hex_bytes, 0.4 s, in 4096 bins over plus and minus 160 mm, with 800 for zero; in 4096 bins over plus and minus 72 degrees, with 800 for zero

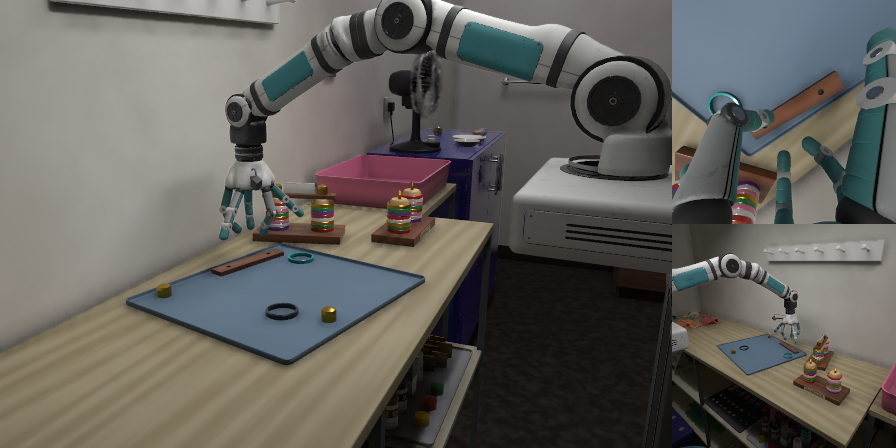R -182 357 1266, 1 100 0, -78 1 63, 47, tips 0 -32 147, 113 -36 129, 19 25 146, -18 25 146, -113 -37 129. Base. Camera 443, 0 27 96, 100 0 0

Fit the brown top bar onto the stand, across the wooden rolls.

85880FA0880280082EB25800800800800800800800800800800800800800800800800800800
